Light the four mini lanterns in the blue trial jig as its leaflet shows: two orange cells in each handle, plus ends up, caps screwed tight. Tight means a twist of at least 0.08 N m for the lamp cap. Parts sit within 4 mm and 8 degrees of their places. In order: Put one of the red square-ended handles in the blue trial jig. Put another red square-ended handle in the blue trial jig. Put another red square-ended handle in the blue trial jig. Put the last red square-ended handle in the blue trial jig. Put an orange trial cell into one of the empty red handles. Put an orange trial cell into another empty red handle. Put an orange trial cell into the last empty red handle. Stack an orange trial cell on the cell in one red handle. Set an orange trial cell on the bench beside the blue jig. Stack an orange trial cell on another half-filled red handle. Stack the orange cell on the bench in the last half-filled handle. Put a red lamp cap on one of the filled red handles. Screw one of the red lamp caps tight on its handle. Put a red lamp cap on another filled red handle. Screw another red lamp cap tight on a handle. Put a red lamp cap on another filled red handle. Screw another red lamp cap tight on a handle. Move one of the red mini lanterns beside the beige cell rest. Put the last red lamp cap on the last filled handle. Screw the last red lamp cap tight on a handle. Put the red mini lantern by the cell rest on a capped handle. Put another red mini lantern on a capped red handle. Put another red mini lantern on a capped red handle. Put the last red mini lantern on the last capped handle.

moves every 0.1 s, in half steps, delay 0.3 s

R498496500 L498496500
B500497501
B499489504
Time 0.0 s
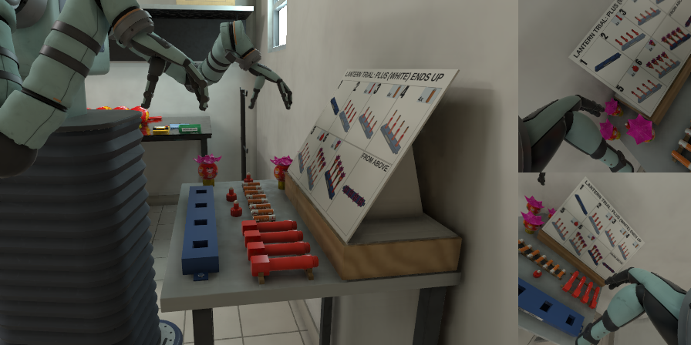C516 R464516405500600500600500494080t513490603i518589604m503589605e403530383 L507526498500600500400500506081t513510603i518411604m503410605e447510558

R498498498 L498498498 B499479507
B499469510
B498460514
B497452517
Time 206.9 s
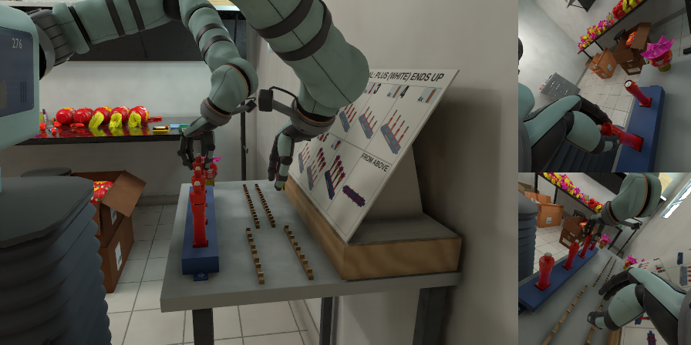C516 R507546391476597497489500599030t513518605i518560605m504561605e476468326 L467552441500600500588500452018t513477605i517447605m504446605e453463474

L498500500502602498500
L498498500502604498500
L498498498500606500500
L498498498500606500500
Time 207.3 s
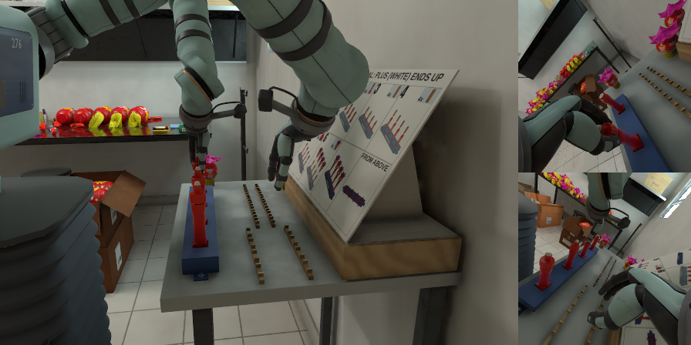C516 R507546391476597497489500599030t513518605i518560605m504561605e476468326 L468552441500600501527501404018t513477605i517447605m504446605e453455462

L496498500502602500500t500489497i500507498m500503499
L496498500502590500500t500496499i500502499m500501499
L496498500500570500500t500501500i500499500m500499500
L496498500500540500500t500501500i500499500m500499500
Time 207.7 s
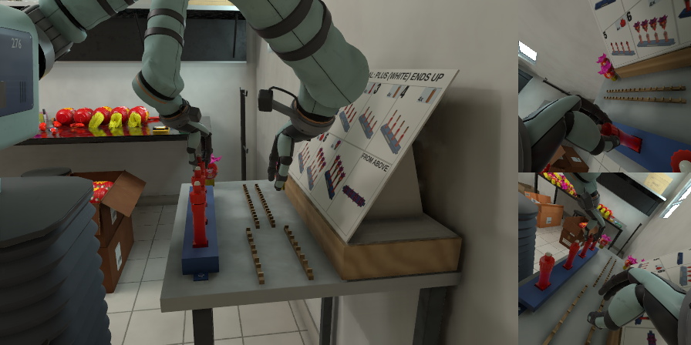C516 R507546391476597497489500599030t513518605i518560605m504561605e476468326 L468552440501600501449501414018t513477605i517447605m504446605e450447457

Lt500502500i500499500m500498500
Lt500502500i500498500m500498500
Lt500506500i500494500m500494500
Lt499507500i500492500m500493500
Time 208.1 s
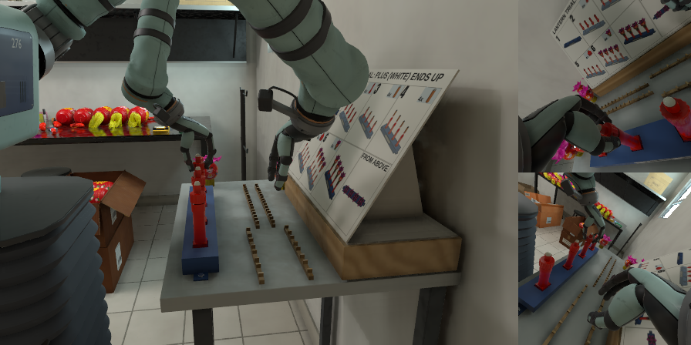C516 R507546391476597497489500599030t513518605i518560605m504561605e476468326 L467552440501600501417501444022t514479605i517445605m504444605e447443458

Lt499505500
L498498502
L500500504
Lm500499500
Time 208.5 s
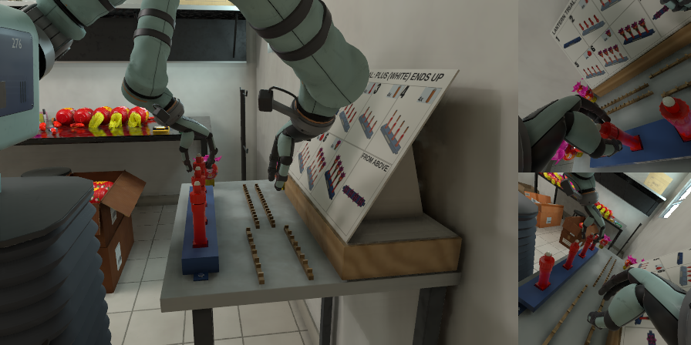C516 R507546391476597497489500599030t513518605i518560605m504561605e476468326 L467553440501600501417501444034t513484605i518438605m504438605e447443458

hold
hold
hold
L498494500498472500500
L498492500498440502500
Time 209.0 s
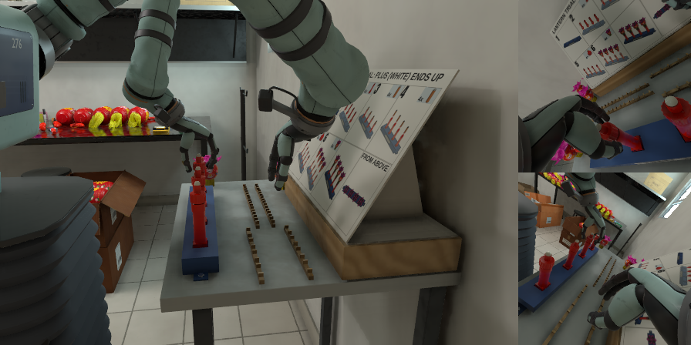C516 R507546391476597497489500599030t513518605i518560605m504561605e476468326 L468553440501600501417501444037t513486605i518436605m504436605e447443459

L498494500498418502500
L498498500500402500500
L498498502500396500500
L498498502500394500500
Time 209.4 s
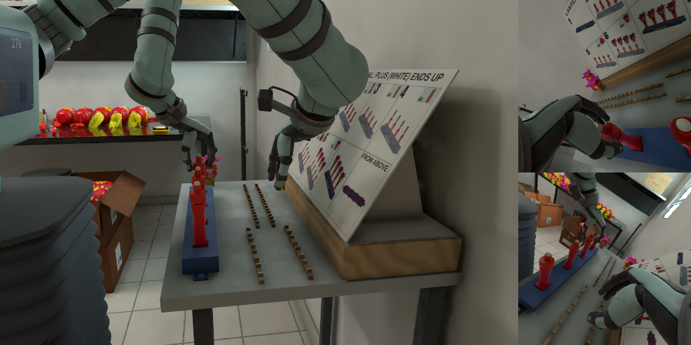C516 R507546391476597497489500599030t513518605i518560605m504561605e476468326 L467552440500600500438500421037t513486605i518436605m504436605e448444458

L498498502500394500500
L498498502500394500500
L496498502500394500500
L496498502498396500500
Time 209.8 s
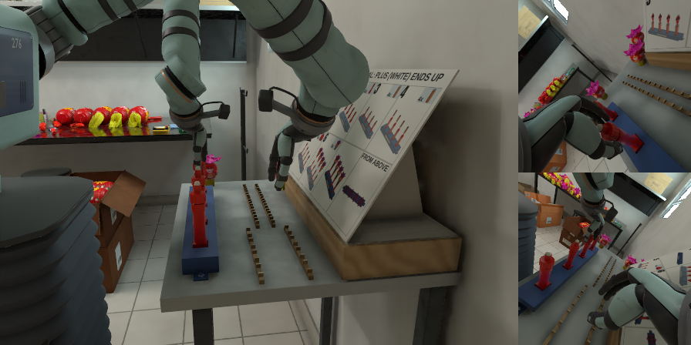C516 R507546391476597497489500599030t513518605i518560605m504561605e476468326 L467552440500600500514500401037t513486605i518436605m504436605e452451459

L498498502498396500500
L498498504500396500500
L496498504500396500500
L496500502498396500500e478528572
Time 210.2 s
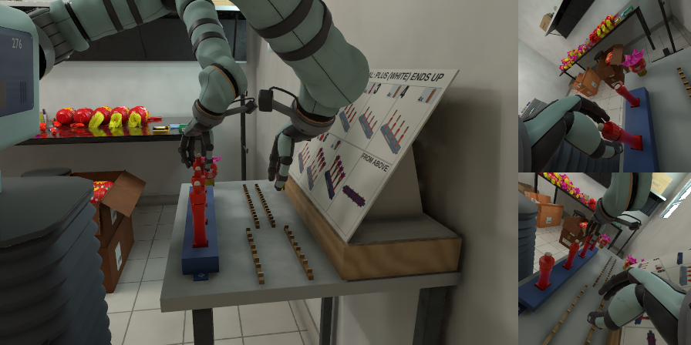C516 R507546391476597497489500599030t513518605i518560605m504561605e476468326 L467552440500600500582500443037t513486605i518436605m504436605e454460468

L498500502498396500500
L496498502500396498500
L496498500500398498500e453508572
L496498500498400500500
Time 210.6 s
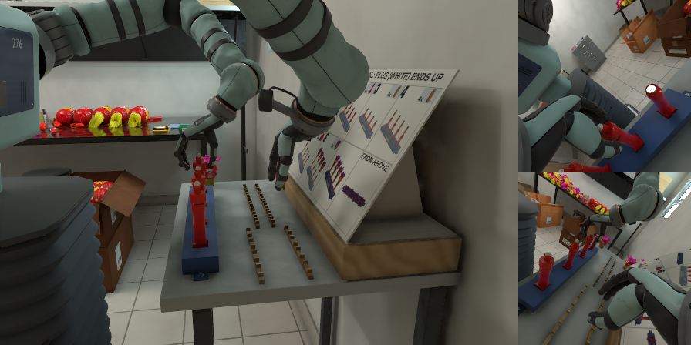C516 R507546391476597497489500599030t513518605i518560605m504561605e476468326 L467552441500600500598500521037t513486605i518436605m504436605e450466483

L496498500498398498500
L498496500500396498500e443482549
L496496498498394498500
L496498496498398498500t500496500i500503500m500502500
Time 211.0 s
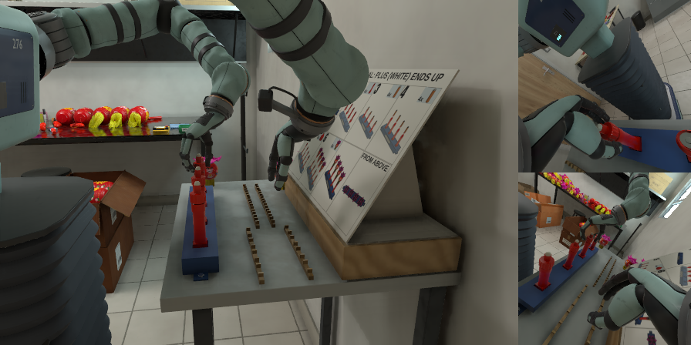C516 R507546392476597497489500599030t513518605i518560605m504561605e476468326 L467552441499600501554500584037t513486605i518436605m504436605e440468499

L496498496498412498500t500491500i500509500m500508500
R498498498 L496496496500430498500t500488500i500512500m500512500
L496494496500464498500t500498499i500501499m500501500
L496494498500498498500t501493498i500504498m500501499
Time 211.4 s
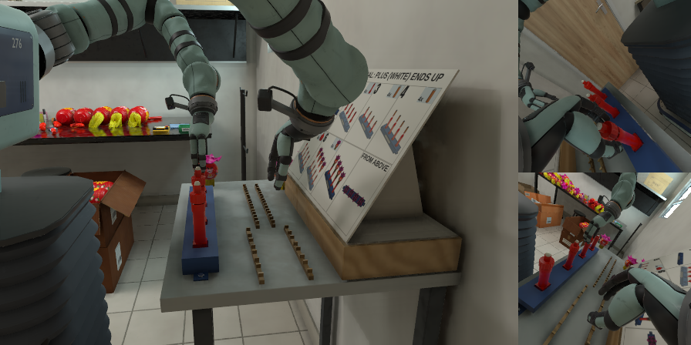C516 R507546392476597497489500599030t513518605i518560605m504561605e476468326 L467553441499600500477500597034t513484605i518438605m504437605e430461505

L496498500500532498500t501486496i500508498m500502499
L498498502500560498500t502482495i500512497m500505498
L498498504500584500500m500504499e507574531
L498498502500600500500i499513496m500504499
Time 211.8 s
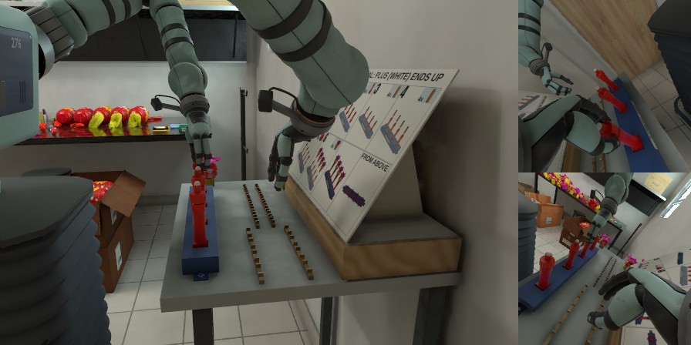C516 R507546391476597497489500599030t513518605i518560605m504561605e476468326 L467552440499600500460500592022t513477604i518443605m504442605e430452500

L498496496500606500500
L498496496500604500500
L498498496500604500500t501484495
L498498498502602500500
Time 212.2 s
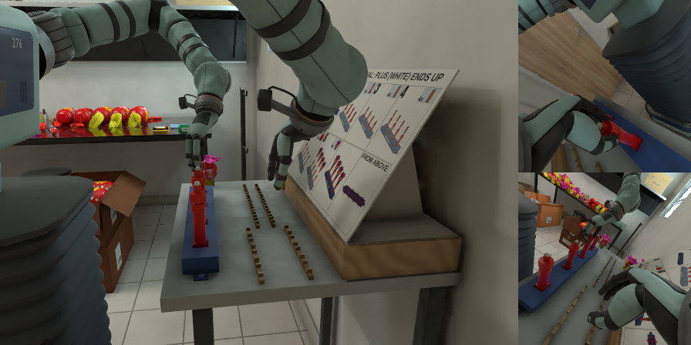C516 R507546392476597497489500599030t513518605i518560605m504561605e476468326 L467552441500600500535500594019t513475604i518444605m503445604e434468504

L498496498502604500500
L498496498502606500500e549488418
L498498498502606500500
L498498498502606498500
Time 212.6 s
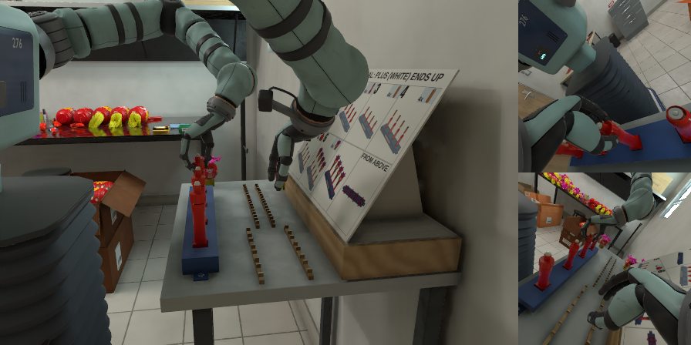C516 R507546392476597497489500599030t513518605i518560605m504561605e476468326 L467553441500600500586500550019t513475604i518444605m503445605e443470495

L498498498502606498500e523466418
L500496498502606498500
L498496500502608500500
L498496500502608500500
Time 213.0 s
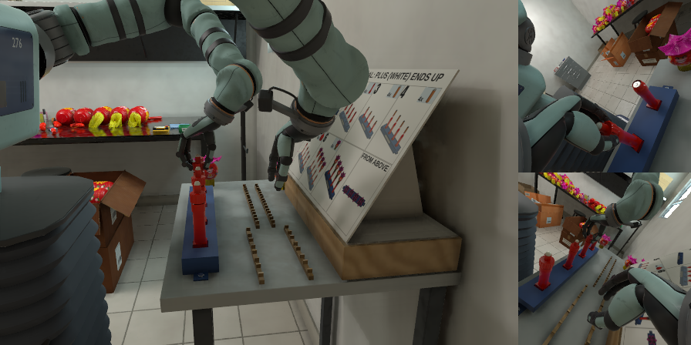C516 R507546391476597497489500599030t513518605i518560605m504561605e476468326 L467553441500600499596500473019t513475604i518444605m503445605e452466479

L498496500502608498500
L498498500502606498500
L498496500500604500500
L498496500500606500500
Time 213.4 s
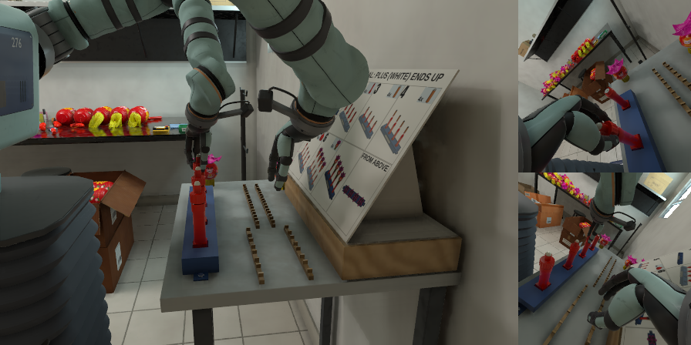C516 R507546391476597497489500599030t513518605i518560605m504561605e476468326 L467553441500600500545500411019t513475604i518444605m503445605e454458465

L498498500500604498500
L496498500500600498500t500488496i500510497
L496496500500588500500t500496499i500503499m500501500
L496496500500570500500t500501500i500499500m500499500
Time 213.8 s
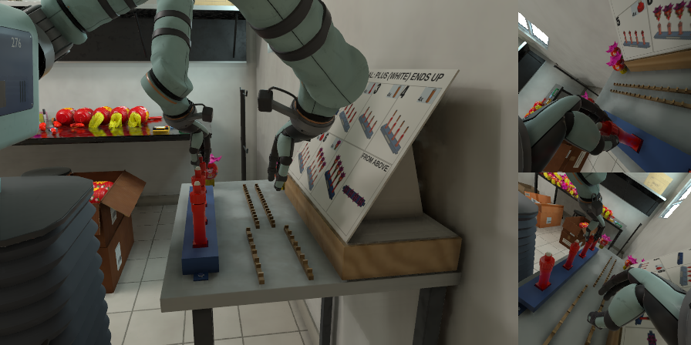C516 R507546391476597497489500599030t513518605i518560605m504561605e476468326 L468553440500600500465500406019t513475604i518444605m503445605e451450459

L498496500500540500500t500501500m500498500
Lt500502500i500498500m500498500
L498498500t500502500i500498500m500497500
Lt500506500i500494500m500494500
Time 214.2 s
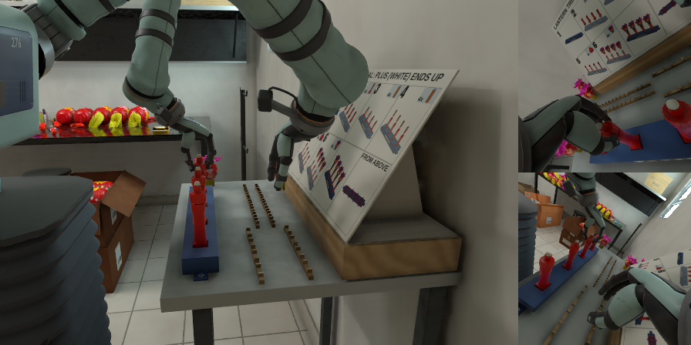C516 R507546391476597497489500599030t513518605i518560605m504561605e476468326 L467553440500600500418500443021t513477604i518443605m503444605e447444460

Lt500507500m500494500
hold
hold
L500498502500472498500
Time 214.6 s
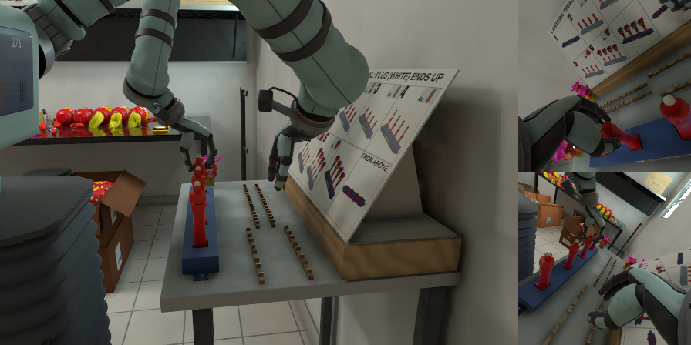C516 R507546391476597497489500599030t513518605i518560605m504561605e476468326 L467553440500600500417500444029t513481604i518439605m503439605e447444460

L500498504498438498500
L500496502498416500500
L500496500500402500500
L498498500500396500500
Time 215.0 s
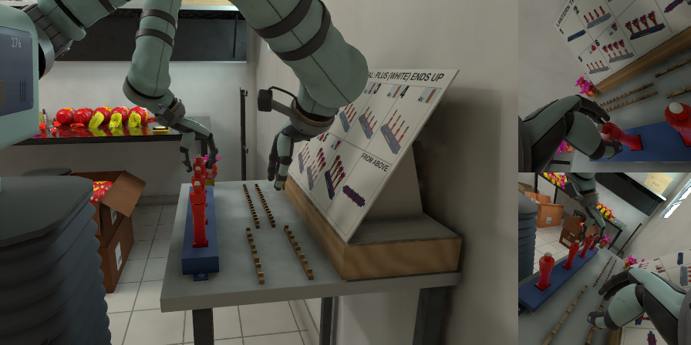C516 R507546391476597497489500599030t513518605i518560605m504561605e476468326 L467553441500600500427500432036t513485604i518436605m503436605e448444460

L498498500500394500500
L498498502500394502500
L498498502498394502500
L498498502498396500500
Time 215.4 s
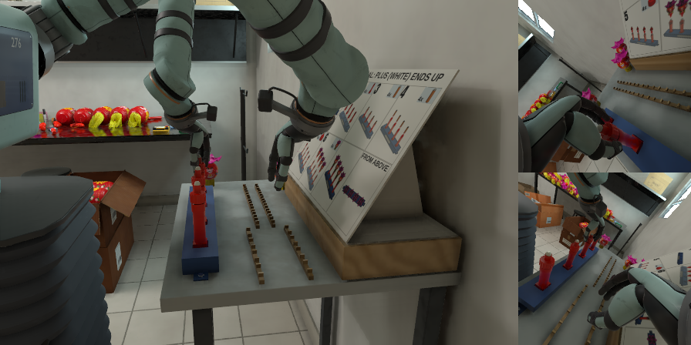C516 R507546391476597497489500599030t513518605i518560605m504561605e476468326 L468553441501600500494500400036t513485604i518436605m503436605e451450459

L496498504500396500500
L496498504500396500500
L498498502500396500500
L498498502498396500500
